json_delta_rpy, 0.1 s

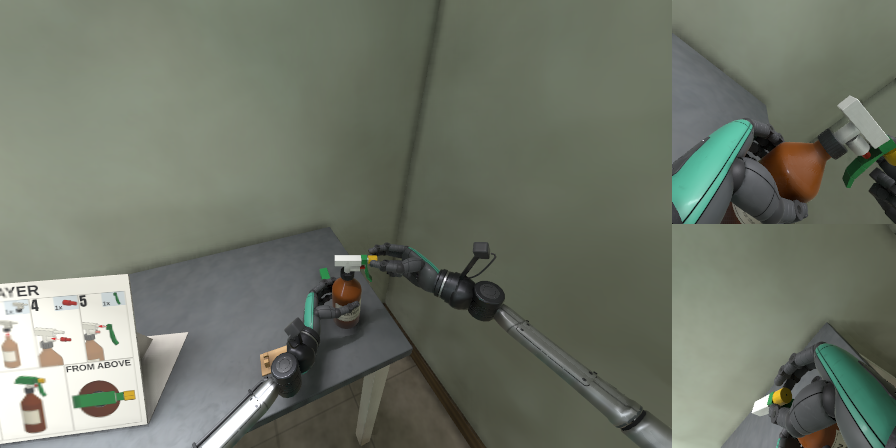R 494 -55 1084, -4 100 3, 99 4 -14, 22, tips 15 29 124, 23 65 125, 7 66 125, -10 40 66, -22 39 60. L 489 12 968, 57 -82 -8, -82 -57 0, 66, tips 15 -5 125, 21 -85 125, 4 -86 125, -12 -86 122, -27 -82 109. Base. Camera 100 6 1444, 82 6 -56, 7 -100 0

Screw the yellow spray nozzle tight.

{"right": {"position": {"x": -0.1, "y": -0.7, "z": -0.2}, "rotation": {"roll": 0.8, "pitch": -9.7, "yaw": -0.2}, "grip": 0.22}, "left": {"grip": 0.53}}
